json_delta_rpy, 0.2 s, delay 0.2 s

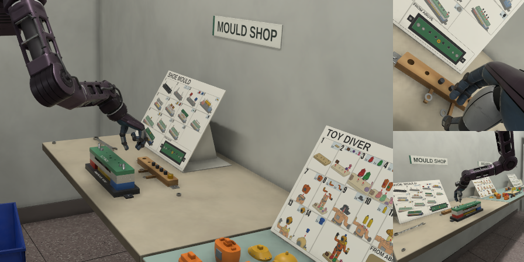R 373 -261 97, 0 0 -100, 93 -37 0, 22, tips 13 20 104, 20 55 105, 6 56 105, -8 34 55, -18 33 49. Base. Camera -592 -1534 594, 67 69 -27, 72 -69 4

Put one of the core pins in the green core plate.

{"arm": {"position": {"x": 20.2, "y": -2.6, "z": -4.5}, "rotation": {"roll": 0.0, "pitch": 0.1, "yaw": -2.0}, "grip": 0.19, "thumb": {"thumb_x": -0.1, "thumb_y": 1.6, "thumb_z": 0.1}, "index": {"index_x": 0.8, "index_y": 0.3, "index_z": 0.2}, "middle": {"middle_x": 0.8, "middle_y": -0.2, "middle_z": 0.2}, "little": {"little_x": -0.2, "little_y": 0.0, "little_z": -1.2}}}
